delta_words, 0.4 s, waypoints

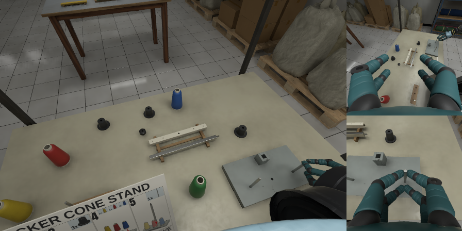R 445 540 215, -24 71 66, 94 0 34, 2, tips 19 -7 131, 19 12 131, -19 5 130, -19 -6 130. L -294 165 196, 67 49 55, 62 3 -78, 62, tips 19 39 131, 19 -39 131, -19 -39 131, -19 39 131. Base. Camera 638, 0 78 63, 100 0 0

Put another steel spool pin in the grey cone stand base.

R down 14 away 1 close 2t500503499i500495498m500496498r500503498 L right 0 open 1t500500500i500499501m500499501r500501501 B500500500
